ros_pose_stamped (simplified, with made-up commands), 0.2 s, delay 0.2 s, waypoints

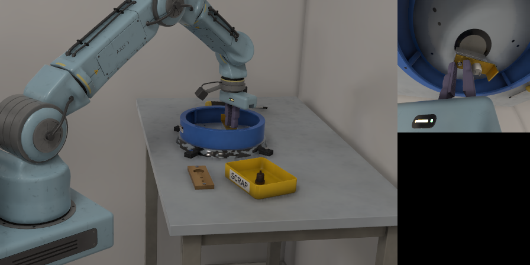R 689 87 64, -1 1 -100, 3 100 1, 13. Camera -506 -1114 609, 63 70 -32, 75 -66 3
pose: {position: {x: 0.6886, y: 0.0873, z: 0.0639}, orientation: {x: -0.015, y: -1.000, z: -0.003, w: 0.007}}
gripper: {position: 0.0133}

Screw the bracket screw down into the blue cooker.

pose: {position: {x: 0.6829, y: 0.0843, z: 0.0634}, orientation: {x: 0.435, y: -0.901, z: -0.006, w: 0.003}}
gripper: {position: 0.0125}
